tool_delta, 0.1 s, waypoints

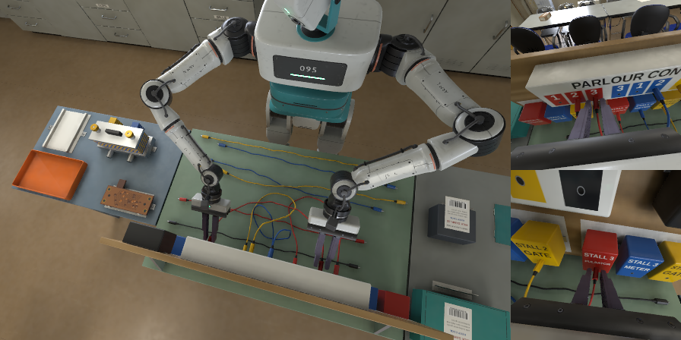R -283 1029 135, -18 71 -69, -97 0 25, 21. L 98 871 37, -18 71 -68, -97 -1 25, 21. Base. Camera 1096, -10 93 36, 99 11 0

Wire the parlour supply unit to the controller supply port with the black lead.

R492505449492501509500 L486492438510501490500 B500500500
